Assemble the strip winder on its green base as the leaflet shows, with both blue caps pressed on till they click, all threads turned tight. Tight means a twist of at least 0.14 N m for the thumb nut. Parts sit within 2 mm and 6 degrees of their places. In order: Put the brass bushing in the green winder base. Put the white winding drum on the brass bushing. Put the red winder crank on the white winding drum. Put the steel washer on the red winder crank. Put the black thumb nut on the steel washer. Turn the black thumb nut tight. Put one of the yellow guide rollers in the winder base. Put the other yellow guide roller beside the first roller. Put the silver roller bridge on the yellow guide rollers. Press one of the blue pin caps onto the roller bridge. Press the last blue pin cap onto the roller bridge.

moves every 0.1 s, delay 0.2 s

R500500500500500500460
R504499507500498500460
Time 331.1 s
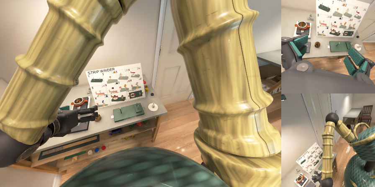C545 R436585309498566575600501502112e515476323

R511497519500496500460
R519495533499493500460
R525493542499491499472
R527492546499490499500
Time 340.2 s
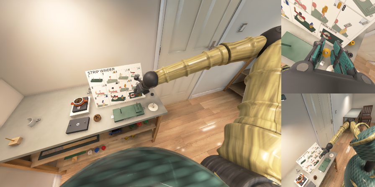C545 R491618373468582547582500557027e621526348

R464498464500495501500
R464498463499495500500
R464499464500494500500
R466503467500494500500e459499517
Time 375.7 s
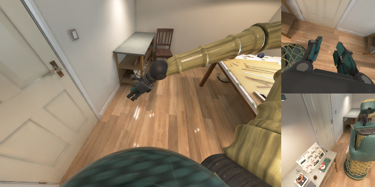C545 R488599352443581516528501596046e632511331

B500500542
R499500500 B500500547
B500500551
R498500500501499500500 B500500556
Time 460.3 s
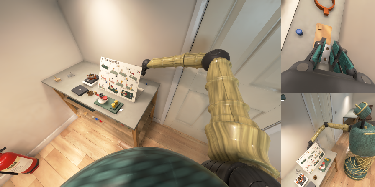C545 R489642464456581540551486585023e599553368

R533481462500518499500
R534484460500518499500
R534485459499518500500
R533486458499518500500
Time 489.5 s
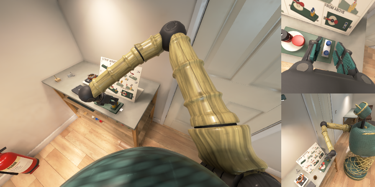C545 R448630365526581552589500455044e534528367

hold
R500487500
R500473499
R497461494
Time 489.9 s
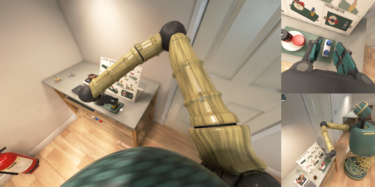C545 R448628365526581552589500455044e534526367

R494456489e502478490
R490455483e498478489
R488460479e493479488
R490470480e490483489
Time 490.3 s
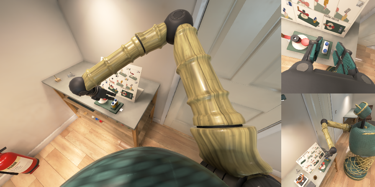C545 R445610360526581552589500455044e536516363

R492479485e492488492
R496490492e495495496
R499497498e497499499
Re498500500
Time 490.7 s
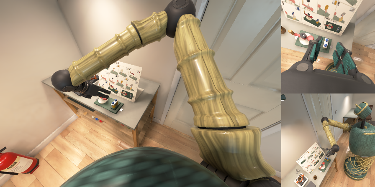C545 R442600353526581552589500455044e534511359

hold
hold
hold
hold
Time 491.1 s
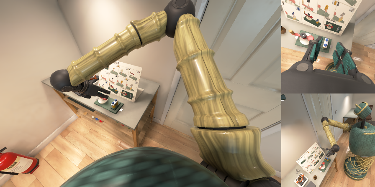C545 R442600353526581552589500455044e533511360

hold
hold
hold
hold
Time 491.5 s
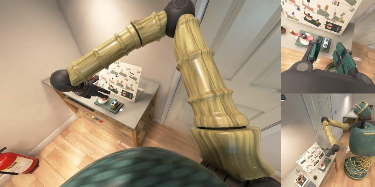C545 R442600353526581552589500455044e533511360

hold
hold
hold
hold
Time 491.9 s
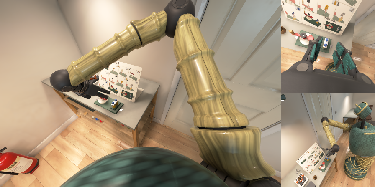C545 R442600353526581552589500455044e533511360

done
